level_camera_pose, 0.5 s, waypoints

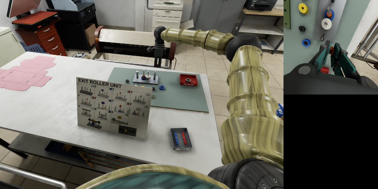R 121 580 887, 0 100 0, 14 0 99, 13. Base. Head -24 46. Camera 726, 0 72 70, 100 0 0
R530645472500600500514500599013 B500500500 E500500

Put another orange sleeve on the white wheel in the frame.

R513649465500600500514500599000
